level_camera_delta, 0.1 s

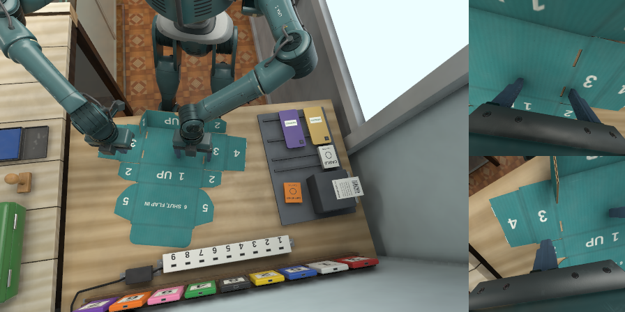R -276 770 266, 4 100 0, 100 -4 -8, 0. L -63 820 267, -2 98 -18, 100 0 -9, 90. Base. Camera 836, 8 95 31, 100 -9 0

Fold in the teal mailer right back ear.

R468515465500500506500 L502516501501502500501 B500500500
